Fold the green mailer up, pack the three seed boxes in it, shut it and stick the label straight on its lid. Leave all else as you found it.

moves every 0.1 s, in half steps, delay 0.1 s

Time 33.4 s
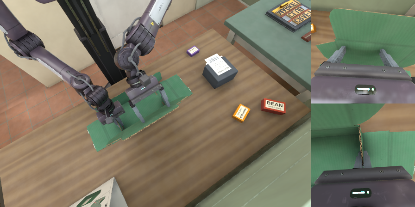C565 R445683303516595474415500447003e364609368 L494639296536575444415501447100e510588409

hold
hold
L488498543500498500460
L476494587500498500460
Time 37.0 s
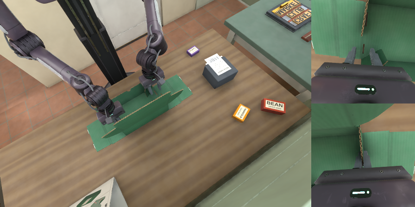C565 R445683303516595474415500447003e364609368 L485680347507599488415500448040e486606439

L485472503
L520444476
L532422470
L538416484498500499500
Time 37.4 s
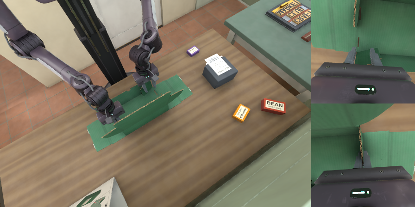C565 R445683303516595474415500447003e364609368 L484671346507599487415500448040e479608436

L564434512
L596460534499500497500
L609486546499500497500
L614502550
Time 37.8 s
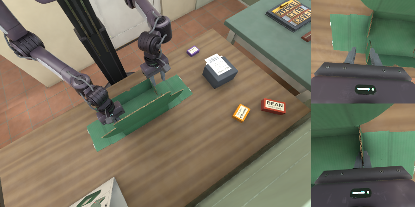C565 R445683303517595474415500447003e364609368 L500659350508599486415500448040e470610434

L614516546496500498500
L614528537e577488530
L612542529497500496500e592480536
L599554522e583476536
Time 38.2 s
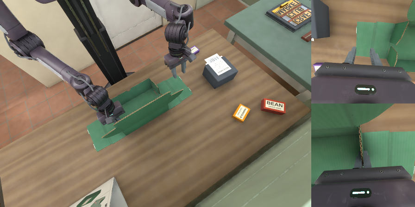C565 R445683303516595474415500447003e364609368 L525664359509598484414499448040e483607440

L560570515496500498500e560480532
L522574505
L501548503499500497500
L496514498
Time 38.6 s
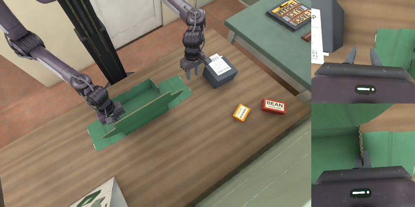C565 R445683303516595474415500447003e364609368 L537678363510598483414499448040e492604445

hold
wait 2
L498500499
L496500498
L495500497
